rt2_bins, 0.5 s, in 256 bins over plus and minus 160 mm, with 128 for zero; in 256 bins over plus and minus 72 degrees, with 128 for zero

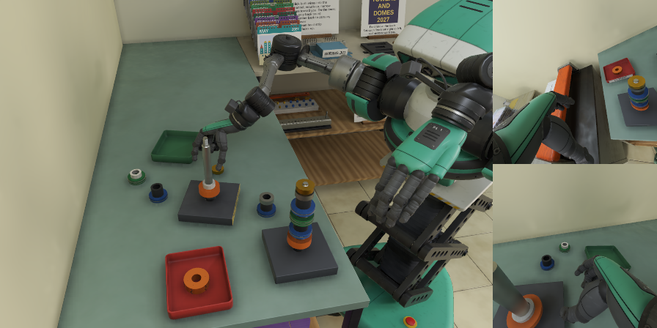R 595 -345 82, 45 17 -87, 35 -94 0, 45, tips 15 6 125, 15 88 126, 6 44 74, -10 41 66, -21 40 59. L 529 172 281, 0 0 -100, -100 0 0, 96, tips 15 12 123, 21 -106 124, 4 -106 125, -13 -107 122, -28 -104 102. Base. Camera 1006 396 691, -48 -65 -59, -80 60 -1

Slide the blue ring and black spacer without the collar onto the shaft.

0 197 91 116 133 115 133 125 128 128 128 128 128 128 128 128 128 128 128 128 128 128 128 128 128 128 128 128 128 0 128 128 128 128 128 128 128 128 128 128 128 128 128 128 128 128 128 128
